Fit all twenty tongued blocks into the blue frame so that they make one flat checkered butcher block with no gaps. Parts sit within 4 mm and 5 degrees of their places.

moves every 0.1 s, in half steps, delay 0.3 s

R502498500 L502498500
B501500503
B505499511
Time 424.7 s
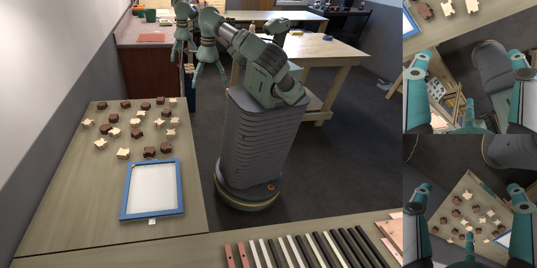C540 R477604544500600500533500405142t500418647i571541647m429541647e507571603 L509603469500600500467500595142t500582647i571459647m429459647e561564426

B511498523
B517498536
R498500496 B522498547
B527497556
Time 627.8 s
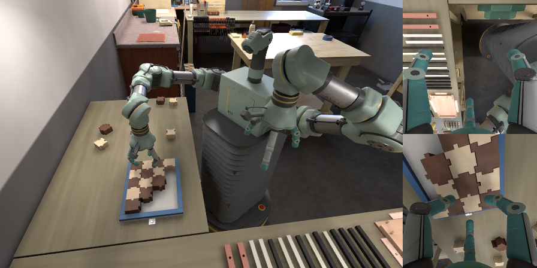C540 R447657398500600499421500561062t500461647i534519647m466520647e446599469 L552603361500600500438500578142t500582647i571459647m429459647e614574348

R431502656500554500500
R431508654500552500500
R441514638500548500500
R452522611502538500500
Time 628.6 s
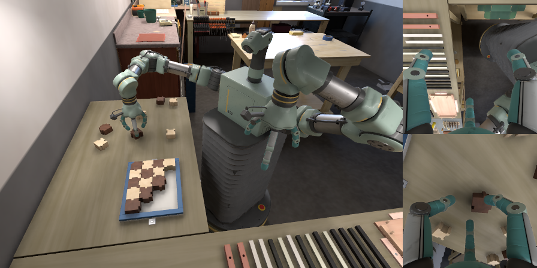C540 R425659448500600499470501595062t500461647i534519647m466520647e436603518 L552603362500600500438500578142t500582647i571459647m429459647e614574348

hold
hold
hold
hold
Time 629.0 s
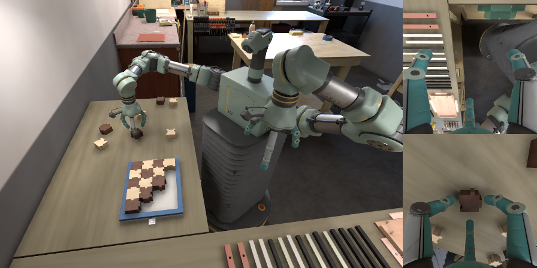C540 R422662453500600500476500597062t500461647i534519647m466520647e436604522 L552603361500600500438500578142t500582647i571459647m429459647e614574348

hold
R502498498
hold
hold
R502496500
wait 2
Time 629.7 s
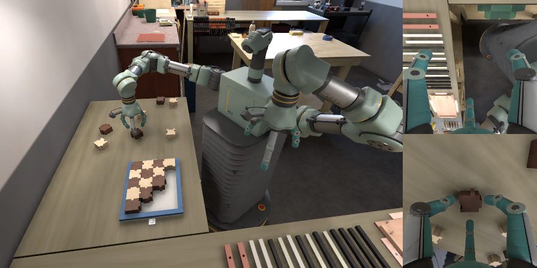C540 R422662453500600500476500597062t500461647i534519647m466520647e436604522 L552603362500600500438500578142t500582647i571459647m429459647e614574348

R504502500
R504508502
R504518502
R502526502
R502524502
R502518502
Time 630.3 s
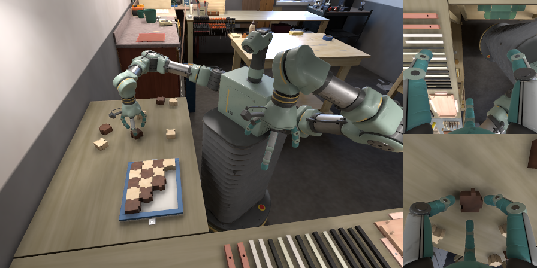C540 R422663453500600500476500597062t500461647i534519647m466520647e436605522 L552603362500600500438500578142t500582647i571459647m429459647e614574348

R502508502
hold
hold
Rt500504500i496498500m504498500
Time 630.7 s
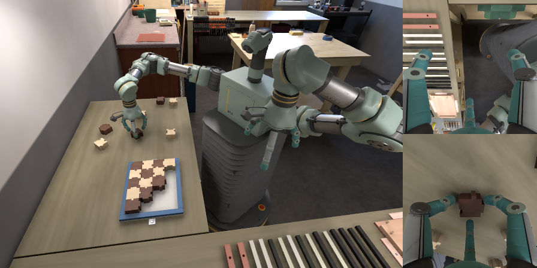C540 R422667453500600500476500597062t500461647i534519647m466520647e436607522 L552603362500600500438500578142t500582647i571459647m429459647e614574348

Rt500512500i489494500m511494500
Rt500512500i489494500m511494500
Rt500509500i489493500m511493500
Rt500503499i496496498m503498498
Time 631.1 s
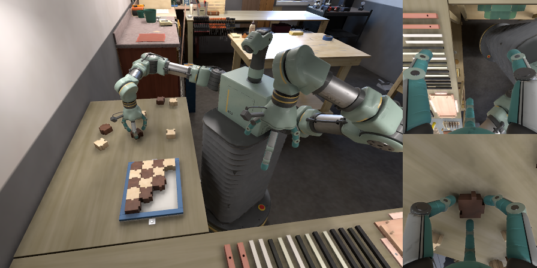C540 R423667453500600500476500597058t500463647i532518647m468519647e436607522 L552603362500600500438500578142t500582647i571459647m429459647e614574348

Rt500507497i490493495m509495496
Rt500512495i485490493m514492493
Rt500514495i484489493m515492494
hold
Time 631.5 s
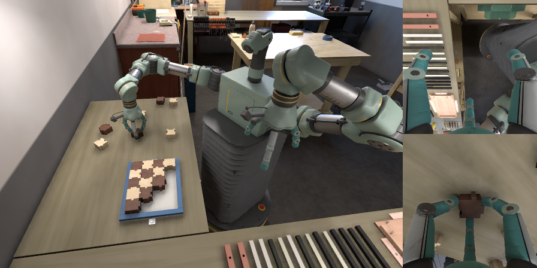C540 R423667453500600500476500597048t500467648i528517648m473515648e436607522 L552603362500600500438500578142t500582647i571459647m429459647e614574348

hold
R502494500t500512496
R502486500
R502470500
R504452498
R515438483500504500500
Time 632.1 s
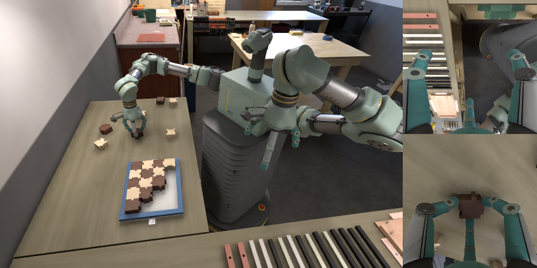C540 R423667453500600500476500597047t500468647i527517647m474515647e436607522 L552603362500600500438500578142t500582647i571459647m429459647e614574348

R531434464500510500500
R555444432500518500500e497480430
R575460405500528500500e496488406
R592478382500532500500
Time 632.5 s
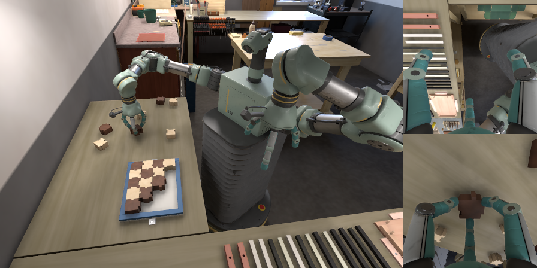C540 R424660451500600500477500597047t500468647i527517647m474515647e436604521 L552603362500600500438500578142t500582647i571459647m429459647e614574348

R601490373500536500500
R605496369500536500500
R605498369500538500500
R605498369500538500500i485488494
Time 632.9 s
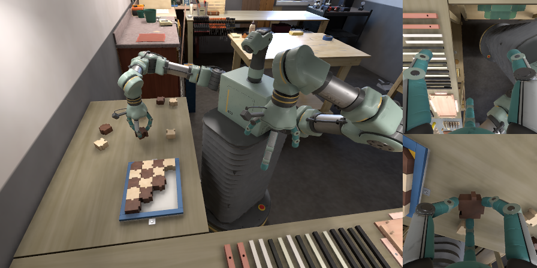C540 R436654435500600500492500600047t500468647i527517647m474515647e436601508 L552603362500600500438500578142t500582647i571459647m429459647e614574348

R605498369500538500500
R603500373498536500500
R596504382498534502500
R577510405498528502500
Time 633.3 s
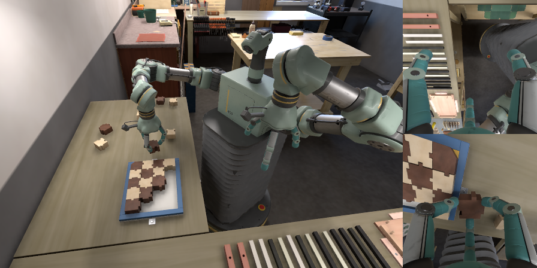C540 R454653412500600501514499599047t500468647i527517647m474515647e440601484 L552603361500600500438500578142t500582647i571459647m429459647e614574348

R557514432498520502500
R531514462498512500500
R515510485
hold
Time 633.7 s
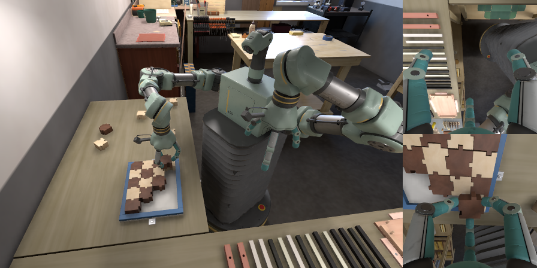C540 R469655392499600501533499594047t500468647i528516647m474515647e449601461 L553603361500600500438500578142t500582647i571459647m429459647e614574348

R502500502
hold
hold
R500498502
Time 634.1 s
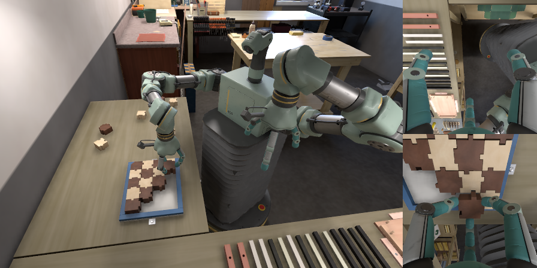C540 R472657389499600501536500593047t500468647i528516647m474515647e452603456 L552603361500600500438500578142t500582647i571459647m429459647e614574348

hold
R500500504500500502500
R502502506502498502500
hold
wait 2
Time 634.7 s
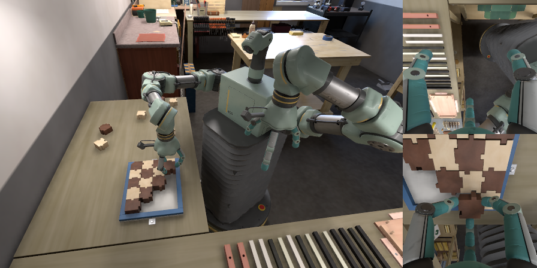C540 R472657389499600500536500593047t500468647i528516647m474515647e452603456 L552603361500600500438500578142t500582647i571459647m429459647e614574348

hold
hold
R500498504
R500498506t500513496i485488493m514493495
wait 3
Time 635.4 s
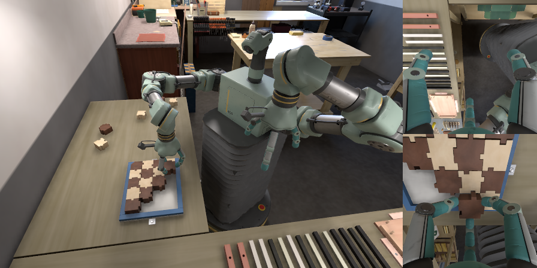C540 R472658389498600501535499594047t500468647i528516647m474515647e453603456 L552603361500600500438500578142t500582647i571459647m429459647e614574348

R500498502498500502500
R500500502e500510494
R500502502
R500504504
R500506504
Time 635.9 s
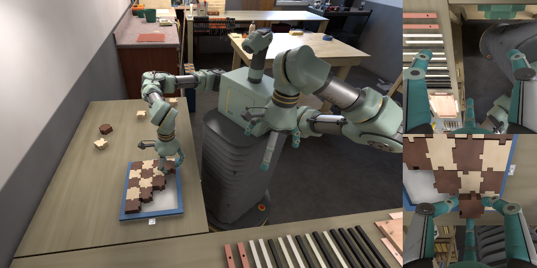C540 R472658389498600501535500593047t500468647i528516647m474515647e452603456 L552603361500600500438500578142t500582647i571459647m429459647e614574348

R502508504
Rm512493496
hold
R500506504
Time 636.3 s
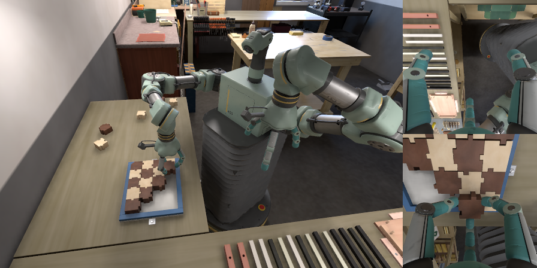C540 R472658389498600500535500594047t500468647i528516647m475515646e452605456 L552603361500600500438500578142t500582647i571459647m429459647e614574348

hold
hold
R500498504
R500494504
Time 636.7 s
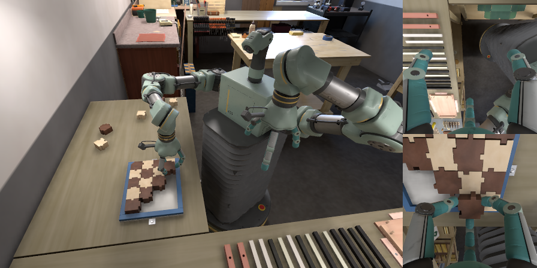C540 R472659389497600500535500594046t500467647i528515646m475514646e452605456 L553603361500600500438500578142t500582647i571459647m429459647e614574348

R500492504496502502500
R502492504492502501500
R502494504490502501500
hold
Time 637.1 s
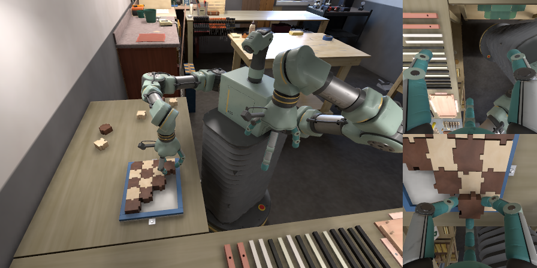C540 R472658389498600501535500594047t500467647i528515646m474514646e452605456 L552603361500600500438500578142t500582647i571459647m429459647e614574348

R500498504
hold
hold
R500500502502500496500
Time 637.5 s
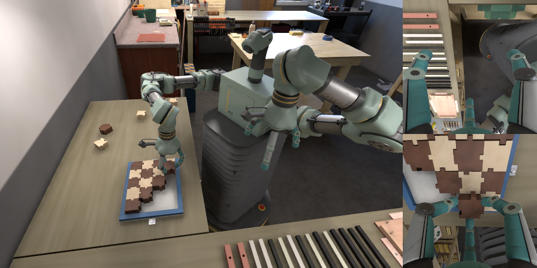C540 R472658389497600496536504593047t500467647i528516646m474514646e451605458 L552603361500600500438500578142t500582647i571459647m429459647e614574348

R500500502502502494500
R500502502
R500504502
R502506502t501514495i486489495m511493496
R502506504
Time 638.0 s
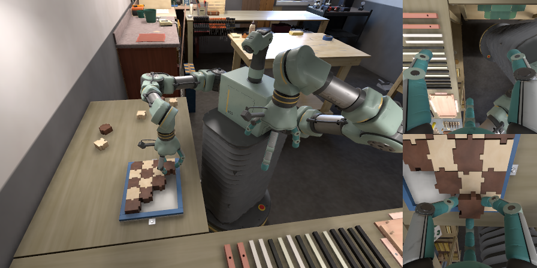C540 R472658389499600497537503593047t500467647i528516646m474514646e451606458 L552603361500600500438500578142t500582647i571459647m429459647e614574348

hold
hold
hold
R500504502
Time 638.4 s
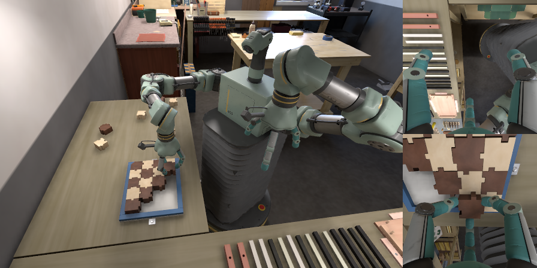C540 R472659389499600497537503593047t500468647i528516647m474515646e450607457 L552603361500600500438500578142t500582647i571459647m429459647e614574348

R500510504
R498518504
R498522504
R498522504
R500518504
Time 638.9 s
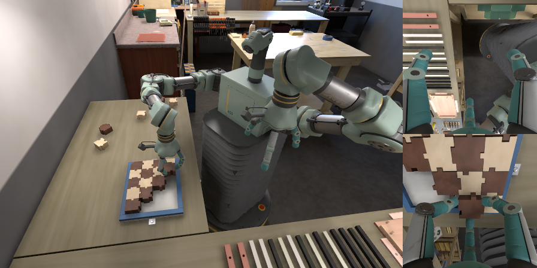C540 R472661389499600497537503593047t500468647i528516647m474515646e450607458 L553603361500600500438500578142t500582647i571459647m429459647e614574348

hold
R500514502
hold
hold
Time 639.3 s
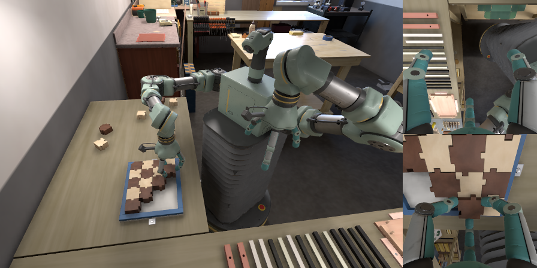C540 R472663389499600497537503593047t500467647i527516646m474514646e450609458 L553603361500600500438500578142t500582647i571459647m429459647e614574348

hold
R500506502t500507498i493494498m506497498
R500500502t500499500i499500500m501500500
Rt500498500i501501500m499501500
R500496502t500498500i502501500m498501500
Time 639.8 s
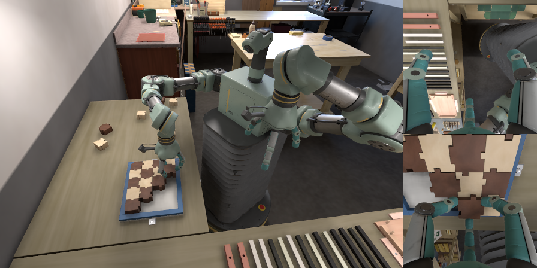C540 R472663389499600498537502593047t500467647i528516646m474514646e450609457 L553603361500600500438500578142t500582647i571459647m429459647e614574348

R500490502500500498500t500497500i504502501m497502500
R500484502t500495500i506503501m494504500
R502476502502500498500t500496500i506503501
R506474498502500500500t500499500i503501500
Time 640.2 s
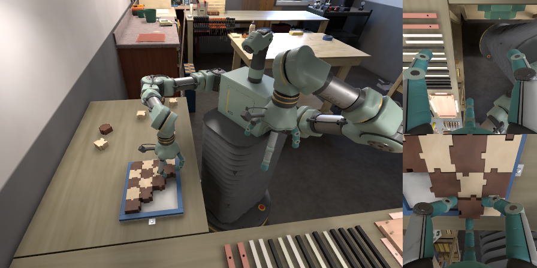C540 R472663389499600498537502593051t500465647i528517645m472515647e450609457 L552603361500600500438500578142t500582647i571459647m429459647e614574348

R513478491502500500500
R519486483502500500500
R521494483
R517498485
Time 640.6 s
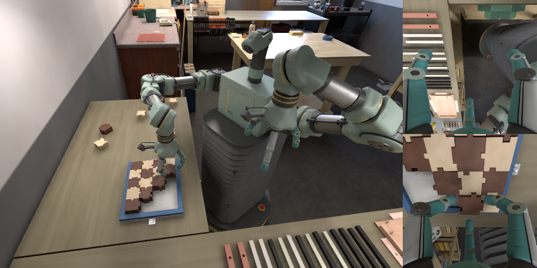C540 R472660389500600499537501593062t500461647i534519646m466519647e451607457 L552603361500600500438500578142t500582647i571459647m429459647e614574348

R511502493
R506506498
R502514502
R500520504
